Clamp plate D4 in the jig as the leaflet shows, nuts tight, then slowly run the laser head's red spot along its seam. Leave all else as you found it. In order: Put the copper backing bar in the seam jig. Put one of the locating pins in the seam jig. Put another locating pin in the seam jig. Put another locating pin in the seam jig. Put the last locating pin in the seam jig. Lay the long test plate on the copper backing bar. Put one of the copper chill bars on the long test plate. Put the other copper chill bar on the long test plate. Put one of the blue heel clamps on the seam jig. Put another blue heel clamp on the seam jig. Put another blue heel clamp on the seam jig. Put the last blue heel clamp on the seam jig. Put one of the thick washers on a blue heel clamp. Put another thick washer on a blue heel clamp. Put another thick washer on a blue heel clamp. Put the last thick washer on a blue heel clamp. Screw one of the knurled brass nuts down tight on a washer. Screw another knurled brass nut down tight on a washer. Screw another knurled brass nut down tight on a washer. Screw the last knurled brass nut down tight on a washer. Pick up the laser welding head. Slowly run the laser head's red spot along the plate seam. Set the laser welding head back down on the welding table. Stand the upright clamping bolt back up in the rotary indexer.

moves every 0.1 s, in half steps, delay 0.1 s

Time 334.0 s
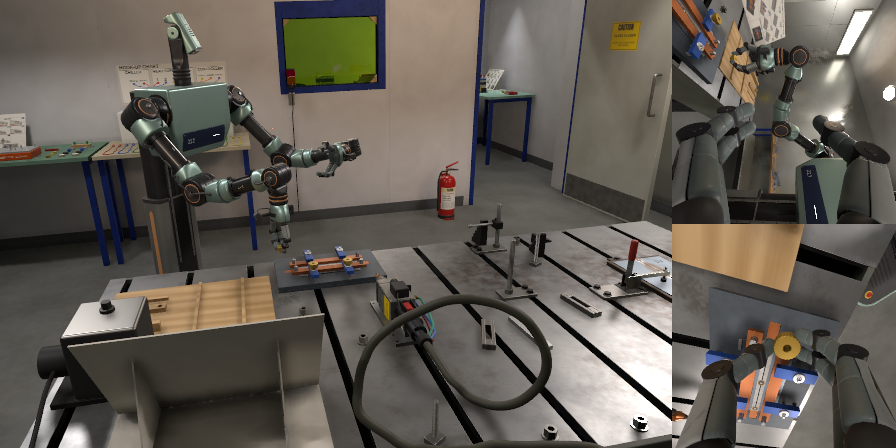C520 R454653619500600501447499585020t500483645i512519647m488520646e384612652 L482605702448504414492400500064t500541646i512460647m488460647e438615780

R572508568498450500500
R552518551500464498500
R525514527500480498500
R505504507500494498500
hold
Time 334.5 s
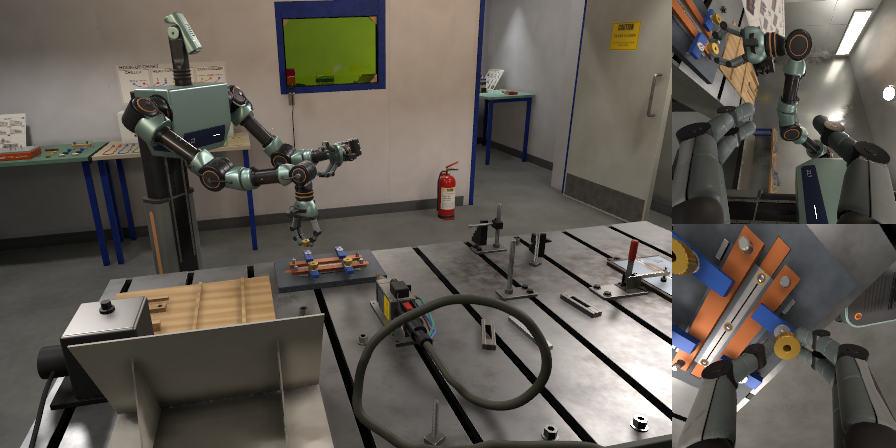C520 R471656635499600500419499558020t500483645i512519647m488520646e395602660 L482605702448504414492400500064t500541646i512460647m488460647e438615780

hold
hold
hold
R496498499
R494498497
hold
